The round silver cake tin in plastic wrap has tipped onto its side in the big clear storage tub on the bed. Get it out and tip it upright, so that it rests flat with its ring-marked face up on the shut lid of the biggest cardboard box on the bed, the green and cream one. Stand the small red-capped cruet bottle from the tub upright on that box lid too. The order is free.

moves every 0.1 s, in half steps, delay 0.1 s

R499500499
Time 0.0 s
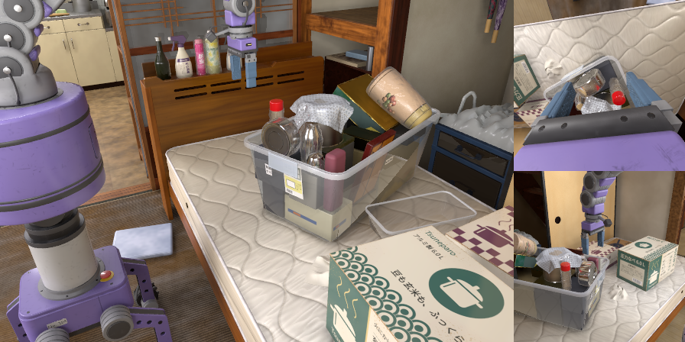C528 R491582544500600500455500589094e449481527

R499502499500504500500
R503504497500508500500
R510506496500516500500
R517508498500524500500
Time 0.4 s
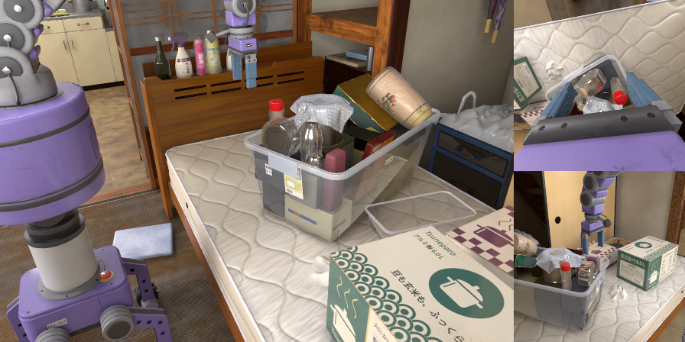C528 R491582544500600500458500591094e449481527

R521510496500530500500
R526512495501536499500
R526514495501538499500
R523514495500536500500
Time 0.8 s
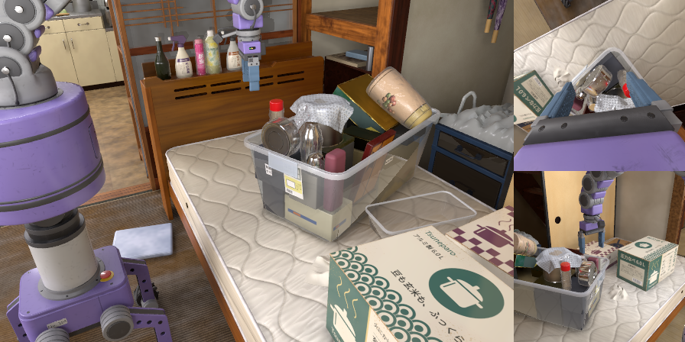C528 R497585543500600500483500599094e453484527

R524512496500536500500
R526510495501538499500
R523512495500538500500
R523514495500536500500
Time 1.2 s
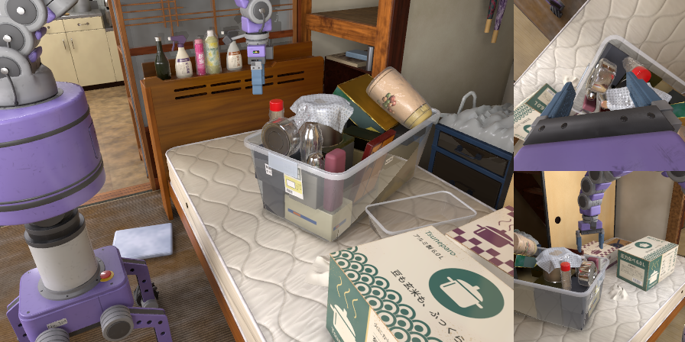C528 R502587543500600500508500600094e457489526

R526514495499536499500
R527512497500538497497
R527518497501536499500
R527524494500536500493
